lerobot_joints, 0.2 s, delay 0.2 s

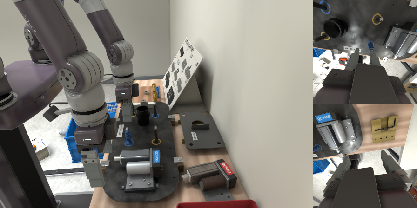R joints 24 24 16 114 -1 26 -24, 375 -334 146, 0 -1 -100, 1 -100 1, 94. L joints -35 37 20 91 1 32 35, 403 -58 106, 0 0 -100, 1 -100 0, 34. Torso joints 762. Base. Camera 511 -698 497, -1 88 -48, 100 -2 -5
{"right_j1.pos": 24.3, "right_j2.pos": 23.8, "right_j3.pos": 16.1, "right_j4.pos": 113.6, "right_j5.pos": -0.8, "right_j6.pos": 26.2, "right_j7.pos": -24.2, "right_grip.pos": 100, "left_j1.pos": -35.5, "left_j2.pos": 36.5, "left_j3.pos": 19.9, "left_j4.pos": 90.9, "left_j5.pos": 0.5, "left_j6.pos": 32.4, "left_j7.pos": 35.4, "left_grip.pos": 36, "t1.pos": 761.7, "forward.pos": 0.0, "left.pos": 0.0, "turn_left.pos": 0.0}

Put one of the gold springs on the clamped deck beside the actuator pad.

{"right_j1.pos": 24.4, "right_j2.pos": 23.8, "right_j3.pos": 16.1, "right_j4.pos": 113.6, "right_j5.pos": -0.8, "right_j6.pos": 26.2, "right_j7.pos": -24.2, "right_grip.pos": 100, "left_j1.pos": -22.0, "left_j2.pos": 31.6, "left_j3.pos": 22.7, "left_j4.pos": 97.1, "left_j5.pos": 0.2, "left_j6.pos": 28.9, "left_j7.pos": 22.2, "left_grip.pos": 36, "t1.pos": 761.7, "forward.pos": 0.1, "left.pos": -0.2, "turn_left.pos": 0.0}
